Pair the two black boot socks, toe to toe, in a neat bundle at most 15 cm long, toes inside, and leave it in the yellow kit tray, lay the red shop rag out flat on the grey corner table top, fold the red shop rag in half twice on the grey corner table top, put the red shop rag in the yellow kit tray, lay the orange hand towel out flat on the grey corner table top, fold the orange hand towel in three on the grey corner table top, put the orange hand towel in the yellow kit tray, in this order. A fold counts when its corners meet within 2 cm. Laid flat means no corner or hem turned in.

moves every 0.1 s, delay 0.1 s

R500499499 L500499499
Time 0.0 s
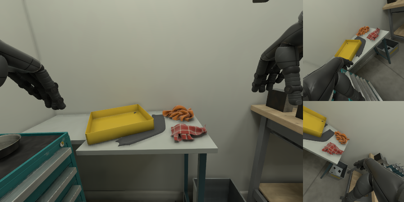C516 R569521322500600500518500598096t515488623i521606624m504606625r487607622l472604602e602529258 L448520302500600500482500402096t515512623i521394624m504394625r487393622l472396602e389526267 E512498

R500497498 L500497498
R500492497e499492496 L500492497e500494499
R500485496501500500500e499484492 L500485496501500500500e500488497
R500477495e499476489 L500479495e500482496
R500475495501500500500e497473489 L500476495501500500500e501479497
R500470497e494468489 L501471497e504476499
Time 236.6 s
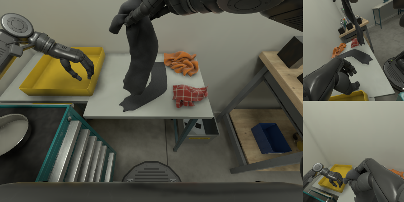C557 R490535327421561505500491600000t515537625i521549625m503548626r488547622l472590609e603535301 L432599343512598485403509477024t515473625i521434626m504433626r488433621l473431609e381573278 E500555

hold
hold
hold
hold
hold
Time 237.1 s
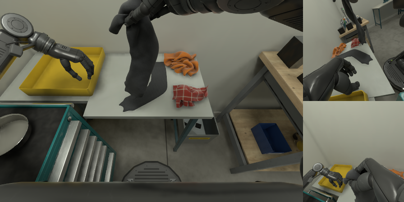C557 R490535327421561505500491600000t515537625i521549625m503548626r488547622l472590609e603535301 L432599343512598485403509477024t515473625i521434626m504433626r488433621l473431609e381573278 E500555

hold
hold
hold
hold
hold
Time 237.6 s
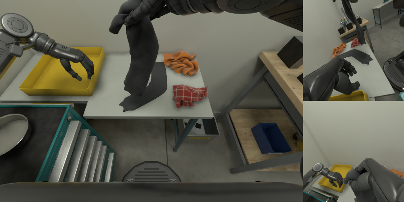C557 R490535327421561505500491600000t515537625i521549625m503548626r488547622l472590609e603535301 L432599343512598485403509477024t515473625i521434626m504433626r488433621l473431609e381573278 E500555

hold
hold
R498503498 L503499501500499500500
R493508498500499500500 L506500504500497500500
R485516498500497500500 L511500509500494500500
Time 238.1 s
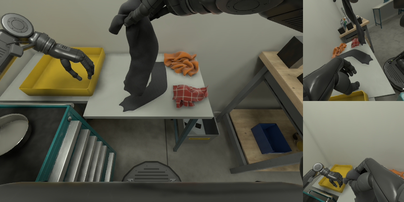C557 R490536326421561505500491600000t515537625i521549625m503548626r488547622l472590609e603535302 L433599344512598485403509477024t515473625i521434626m504433626r488433621l473431609e381573278 E500555

R480522499500496500500 L514501514500491500500
R476527499500495500500 L516501517500489500500
R474528498500495500500 L517502518501488500500
R476528498500496500500 L518502517501488500500
R480528498500497501500e486515509 L518502516501489500500
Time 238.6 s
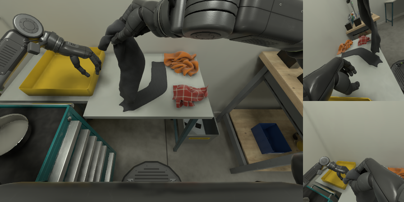C557 R479548326421562499493492599000t515537625i521549625m503548626r488547622l472590609e596541307 L439600351515598487408509462024t515473625i521434626m504433626r488433621l473431609e384575281 E500555

R488526499500498501500e492515505 L516501514500491500500
R495524500501498500500 L513500511500492500500
R502523503 L509500507
R506522506
R511520511 L501499500501499501500
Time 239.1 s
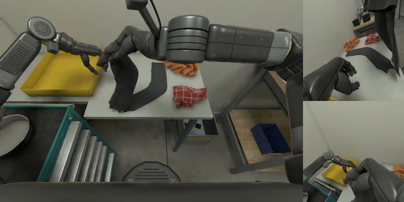C557 R475561327421562497489491599000t515537625i521549625m503548626r488547622l472590609e592549310 L445602358516598489413509451024t515473625i521434626m504433626r488433621l473431609e387576284 E500555

R514520516
R516520519
R518521522499500500500 L501499499500500500500
R518524522
R519527523498500500500e514510491
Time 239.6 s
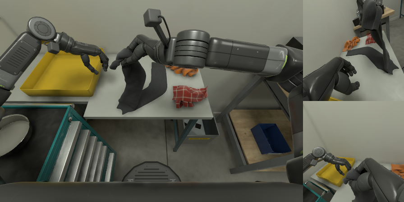C557 R482573337421562496489492599000t515537625i521549625m503548626r488547622l472590609e600558305 L445602358516598489414508450024t515473625i521434626m504433626r488433621l473431609e387576284 E500555

R518529523498499500500
R519530524497499500500 L501498499
R519530523497499500500
R519531523497499500500
R519531523497499500500
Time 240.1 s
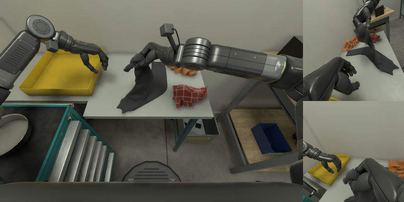C557 R489585347422562493487496599000t515537625i521549625m503548626r488547622l472590609e605561302 L445601357516598489414509450024t515473625i521434626m504433626r488433621l473431609e387576284 E500555

R519531524497499500500
R518530523496499499500e502497499
R517529523495499499500e499492502
R517527523494499499500
R518526523494499499500
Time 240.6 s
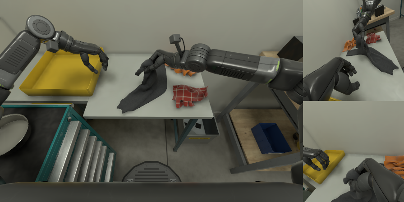C557 R497600358422561487485503599000t515537625i521549625m503548626r488547622l472590609e606562301 L445601358516598489414508450024t515473625i521434626m504433626r488433621l473431609e387576284 E500555

R518525522494499499500
R517524522494499499500
R516523521494499499500
R515520520494499499500
R514516518494499499500
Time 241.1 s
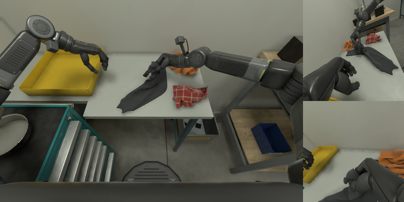C557 R505612369423561479484514598000t515537625i521549625m503548626r488547622l472590609e603564302 L445601357516598489414508450024t515473625i521434626m504433626r488433621l473431609e387576284 E500555

R513513515495499499500
R510508511497500499500
R507505508498500499500
R503502504
hold
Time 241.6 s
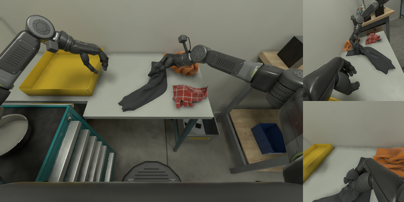C557 R510617375425560474483520596000t515537625i521549625m503548626r488547622l472590609e599571303 L445601357516598489414508450024t515473625i521434626m504433626r488433621l473431609e387576284 E500555

R501499499
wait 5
R500498500
hold
hold
R501499499
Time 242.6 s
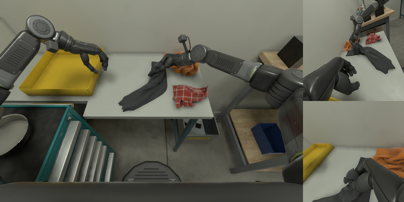C557 R510617375425560474483520596000t515537625i521549625m503548626r488547622l472590609e599571303 L445601357516598489414508450024t515473625i521434626m504433626r488433621l473431609e387576284 E500555

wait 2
R501499499499503499500
R500499499499506498500
R500498498499510497500
R500498498498514496500e502468505
R500497497498517495500
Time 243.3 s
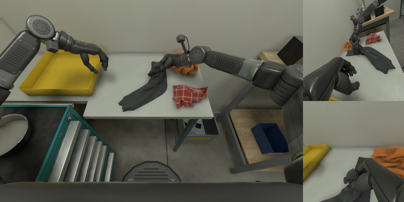C557 R510617376424562480492522597000t515537625i521549625m503548626r488547622l472590609e600568304 L445601357516598489414508450024t515473625i521434626m504433626r488433621l473431609e387576284 E500555

R499497497498518494500
R499498497497519494500
R499498498497520494500
R500498499498520494500
R499497499498519494500
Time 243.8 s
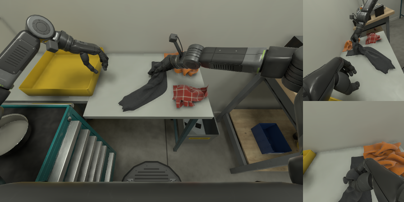C557 R509617376428569500524525594000t515537625i521549625m503548626r488547622l472590609e598554306 L445601357516598489414508450024t515473625i521434626m504433626r488433621l473431609e387576284 E500555

R499497499498519494500
R499497499498519495500e484497508
R499498499497519495500
R499498499496519495500
R498500499494519496500
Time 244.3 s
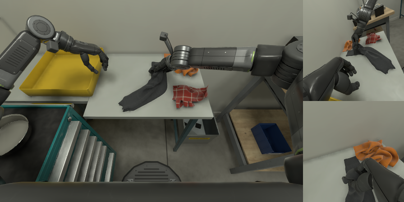C557 R509617376438576519556525579000t514537625i521549625m503548626r488547622l472590609e591554310 L445601357516598489414508450024t515473625i521434626m504433626r488433621l473431609e387576284 E500555

R498500500493519497500
R498500500492518498500
R499500501492518498500e476496508
R499500500492518499500
R499500500492518499500
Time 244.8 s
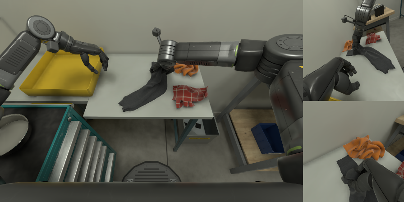C557 R508618377448581526576531557000t514537625i521549625m503548626r488547622l472590609e583553313 L445601357516598489414508450024t515473625i521434626m504433626r488433621l473431609e387576284 E500555

R499500500492518498500
R499500500492516498500
R499499500494513499500
R500500500496509499500
hold
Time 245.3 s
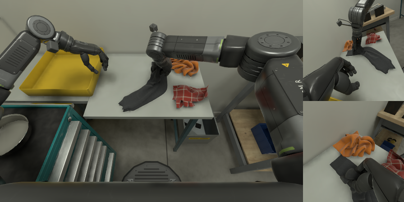C557 R508618378457585529588534532000t514537625i521549625m503548626r488547622l472590609e573553315 L445601357516598489414508450024t515473625i521434626m504433626r488433621l473431609e387576284 E500555

hold
hold
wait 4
R496498500 L498498498
R491498501500499500500 L495497497
R482497502500498500500 L489495495
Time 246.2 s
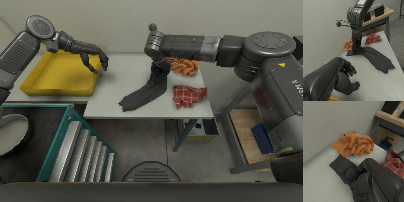C557 R507618378458586529589534530000t514537625i521549625m503548626r488547622l472590609e570554316 L444601357516598489414508450024t515473625i521434626m504433626r488433621l473431609e387576284 E500555

R477497504500497500500e478500502 L484493493
R471496505500496501500e473499502 L481492492
R470497505500495500500e470499501 L480492492
R470497505501495500500 L481491492
R474500504501496500500 L481491492
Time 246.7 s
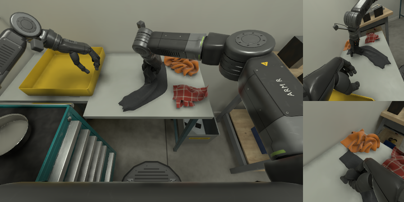C557 R493617381456586526587534536000t514537625i521549625m503548626r488547622l472590609e557554316 L435598354516598490414509450024t515473625i521434626m504433626r488433621l473431609e383573279 E500555

R479505502 L485493493
R485509500500498501500 L489495495
R491511496e491515499 L495497497
R498510493e498515500
R504510487
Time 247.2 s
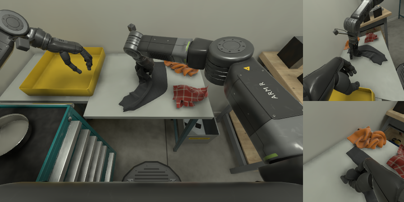C557 R486621380455586524586534538000t514537625i521549625m503548626r488547622l472590609e551559316 L430596352516598489414509450024t515473625i521434626m504433626r488433621l473431609e381572277 E500555

R508507485
R510507483499500498500
R510505483497499496500
R509503485495498494500
R507502487494497492500
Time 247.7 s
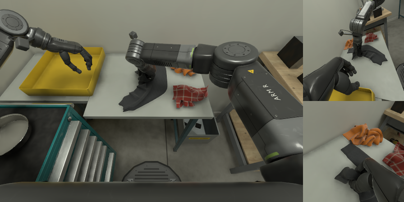C557 R490625373458588521587532538000t514537625i521549625m503548626r488547622l472590609e556560316 L430596352516598489414509450024t515473625i521434626m504433626r488433621l473431609e381572277 E500555

R505501490494497493500
R504501492495498495500
hold
hold
hold
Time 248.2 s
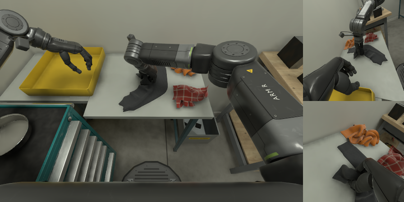C557 R492626370464592514588528539000t514537625i521549625m503548626r488547622l472590609e555560316 L430596352516598489414508450024t515473625i521434626m504433626r488433621l473431609e381572277 E500555

hold
Rt503521492l500499500
Rt502513495i499496498m501500498r499507501l500496501
Rt501497499i500511501m501511500r499519502l500490501
Rt501486500i500521501m501519501r499519500l500490500
Rt501483500i500521500m500523501r500516500
Ri500515499m500514499r501509498l500495500
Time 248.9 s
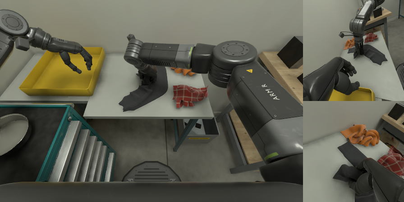C557 R492626370464592514588528539018t515530624i521563626m504562627r487562622l471581610e554560316 L430596352516598489414508450024t515473625i521434626m504433626r488433621l473431609e381572277 E500555

Rt500495500r501513499l502492499
Rr501512499l502492499
Rr500510500l502494499
Rl501499500
Ri500499500r499502500l500502501
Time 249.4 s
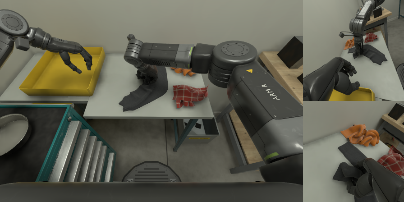C557 R492626370464592514588528539036t515521624i521573625m504572625r488578621l473573609e555559316 L430596352516598489414508450024t515473625i521434626m504433626r488433621l473431609e381572277 E500555

Rr499500500
Rr499499501
Rr500497501l500501500
Rr500497501
Rr500497500
Rr500497500
hold
Rr500498500
hold
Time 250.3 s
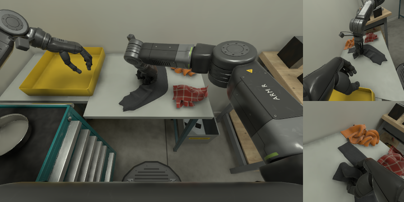C557 R492626370464592514588528539036t515521624i521572625m504572625r488573622l472575609e554559316 L430596352516598489414508450024t515473625i521434626m504433626r488433621l473431609e381572277 E500555

R501496499t500494500i500506500m500506500r499505500l501507499
R502492499t500493500i500507500m500507500r499508500l501510499
R503485499r499508500l501510499
R505477499i500503500r500505500l501507499
R506473499501498499500
R506473500501496498500l500502500
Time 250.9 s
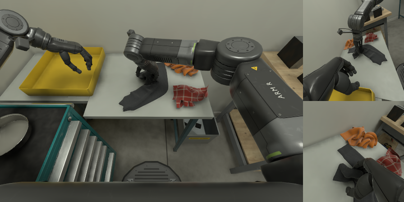C557 R493620370464592514588528539049t515515624i521579625m504579625r487583622l473585608e556557316 L430596352516598489414508450024t515473625i521434626m504433626r488433621l473431609e381572277 E500555

R506478500502492497500r500499500l500500501e505484501
R506483502503488495500r500498500l500499501
R507490502503484494500l501498500
R506493503503482493500r500498500l501497500
R507494503504481493500r500498500
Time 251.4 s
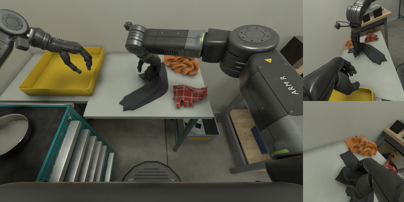C557 R495612371469594512581520555050t515514624i521579625m504579625r488581622l472584609e560550316 L430596352516598489414508450024t515473625i521434626m504433626r488433621l473431609e381572277 E500555

R506493503505481493500l501498500
R506493502505481493500
R506494502504482493500e509491499
R506494502504481493500l500499500e509491499
R506494503504481493500e511490498
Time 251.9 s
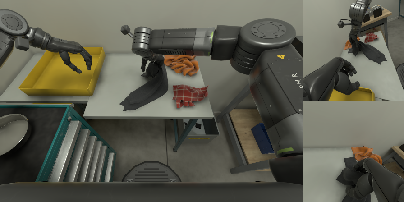C557 R498610373477597510562507578050t515514624i521579625m504579625r488580622l473582609e565547316 L430596352516598489414508450024t515473625i521434626m504433626r488433621l473431609e381572277 E500555

R507494503504481493500
R507494502504482493500
R507493502504482493500l500501500
R506494502504481493500
R506494503504481493500
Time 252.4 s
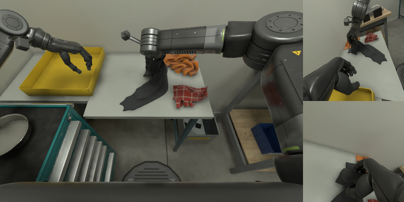C557 R501607375486598511532494595050t515514624i521579625m504579625r488580622l472582609e572543315 L430596352516598489414508450024t515473625i521434626m504433626r488433621l473431609e381572277 E500555

R506494502504481494500
R506493502504482494500
R506494502504481493500e511491496
R506494502505482493500
R506494502504482494500
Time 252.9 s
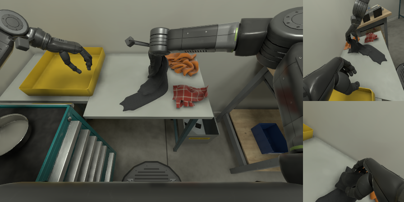C557 R503605376493599514503487599050t515514624i521579625m504579625r488580622l472582609e577541314 L430596352516598489414508450024t515473625i521434626m504433626r488433621l473431609e381572277 E500555

R505495501503485495500
R505496501502489496500
R503497500502493498500
R502498500501497499500
hold
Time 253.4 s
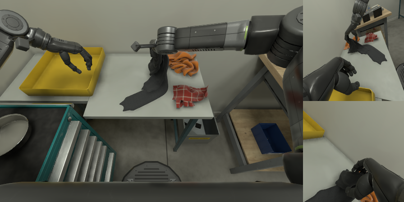C557 R505604377497598517483483597050t515514624i521579625m504579625r488580622l472582609e581539312 L430596352516598489414508450024t515473625i521434626m504433626r488433621l473431609e381572277 E500555

hold
hold
R496497500500502500500
R489496503500503500500
R477494506500505500500
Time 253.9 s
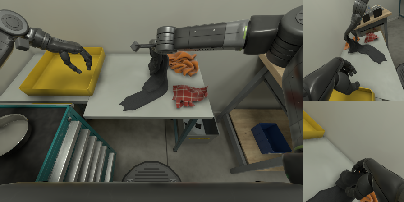C557 R504603378497599517484483597050t515514624i521579625m504579625r488580622l472582609e580539313 L430596352516598489414508450024t515473625i521434626m504433626r488433621l473431609e380572277 E500555

R469493510500507500500e461498507
R462491512500508500500
R460490513501508500500
R460492512501507500500
R462494511501506500500
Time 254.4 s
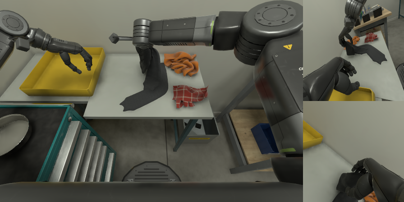C557 R488600383499599517495483598050t515514624i521579625m504579625r488580622l472582609e562539315 L430597353516598489414508450024t515473625i521434626m504433626r488433621l473431609e381572277 E500555

R465498509501504501500e456521500
R468503507e462529499
R478511504500501500500e472533498
R488515502e481528498
R501521498e496525500
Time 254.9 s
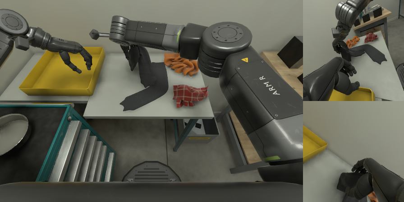C557 R473602387500599517500483599050t515514624i521579625m504579625r488580622l472582609e544549315 L431596352516598489414508450024t515473625i521434626m504433626r488433621l473431609e381572277 E500555

R510523496500500501500e510525501
R518523494499500501500e518525502
R520522492497500500500e520525500
R522521491497500500500
R522521491496500500500
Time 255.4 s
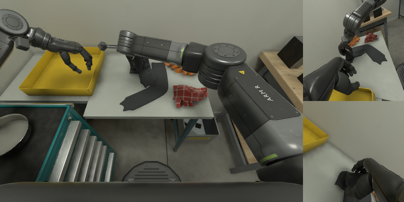C557 R479613385500599514500486599050t515514624i521579625m504579625r488580622l472582609e548560315 L431596352516598489414508450024t515473625i521434626m504433626r488433621l473431609e381572277 E500555

R523520491496500500500
R521518491
R517514493498500500500
R512509495498500500500
R506504497
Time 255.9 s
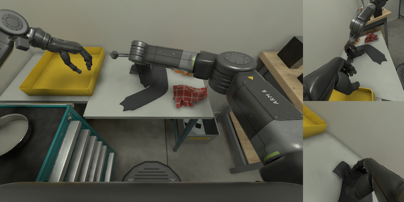C557 R487622382500600510500490600050t515514624i521579625m504579625r488580622l472582609e558566315 L430596352516598489414508450024t515473625i521434626m504433626r488433621l473431609e381572277 E500555

R502501498
hold
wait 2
Rr499494500l503502500
Rl502508498
Rr500494500l500508498
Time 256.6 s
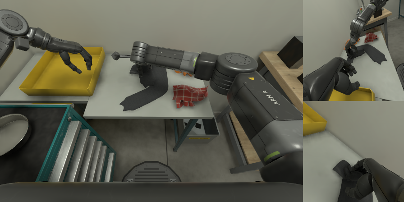C557 R488623381500600509500491600050t515514624i521579625m504579625r487578622l473582609e559567315 L430596352516598489414508450024t515473625i521434626m504433626r488433621l473431609e381572277 E500555

Rr500494500
Rr500494500l500508498
Rr500494500l500508498
Rr500495500l500507497
Rl499507497
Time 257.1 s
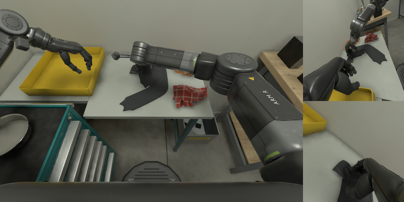C557 R488623381500600509500491600050t515514624i521579625m504579625r488569622l471595606e559567315 L430596352516598489414508450024t515473625i521434626m504433626r488433621l473431609e381572277 E500555

Rl499507497
Rl499507497
Rl499507496
Rl498507496
Rl498506496
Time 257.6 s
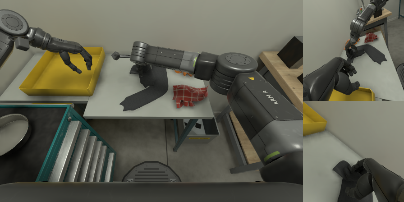C557 R488623381500600509500491600050t515514624i521579625m504579625r488568622l470605601e559567315 L430596352516598489414508450024t515473625i521434626m504433626r488433621l473431609e381572277 E500555

Rl498506496
Rl499505497
hold
Rl499503498
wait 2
Rl500501499
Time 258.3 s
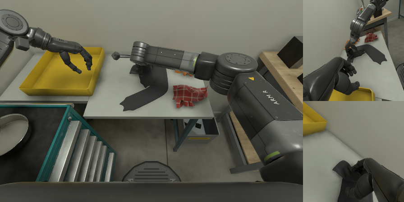C557 R488623381500600509500491600050t515514624i521579625m504579625r488568622l467615595e559567315 L430596352516598489414508450024t515473625i521434626m504433626r488433621l473431609e381572277 E500555

hold
R501497499l500501499
R500494499
R498489499
R497483499
R496479498
R495477499e495486502
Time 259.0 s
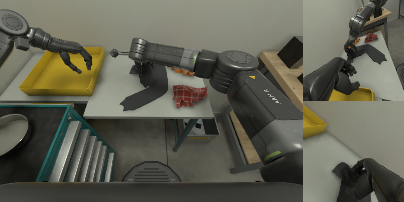C557 R487619381500600509500491600050t515514624i521579625m504579625r488568622l467614595e558566315 L430596352516598489414508450024t515473625i521434626m504433626r488433621l473431609e381572277 E500555

R495480499
R497485499
R499490499
hold
hold
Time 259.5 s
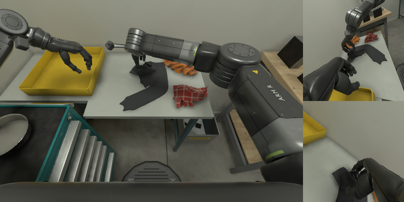C557 R485611381500600509500491600050t515514624i521579625m504579625r488568622l467614595e557561316 L430596352516598489414508450024t515473625i521434626m504433626r488433621l473431609e381572277 E500555

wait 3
R501499499500497500500t500504500i500495500m500495500r500507500l505487509
R500499500500494500500l505482511
R500499501500489499500t500504500l504484510
R499499502500484498500t500501500m500499500l502489505
R499499503500481497500t500508499i500496499m500498500l501490504
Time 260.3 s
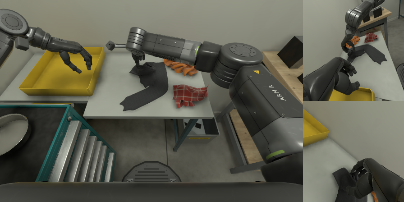C557 R485611381500600509493491599042t515518624i521575625m504575625r488574622l472598605e558561316 L430596352516598489414508450024t515473625i521434626m504433626r488433621l473431609e381572277 E500555

R498500504499480497500t500499500i500499500m500500501l500502499
R498500504499479498500t500506500i500496500m500498500l500501500
R498499504499479498500t500498501i500502501m500501500l499488501
R499499504500479498500i500502500e502498500
R499499503500479497500t500497500
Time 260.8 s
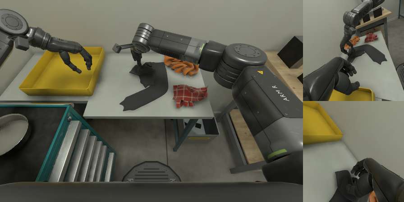C557 R483612384502600508457494590037t515522625i521573626m504574625r488575622l472586609e561561316 L430596352516598489414508450024t515473625i521434626m504433626r488433621l473431609e381572277 E500555

R499499503500479498500l501495500
R497500503500479498500l501497500
R498504503501480498500
R498507503501479498500
R499510503502479498500
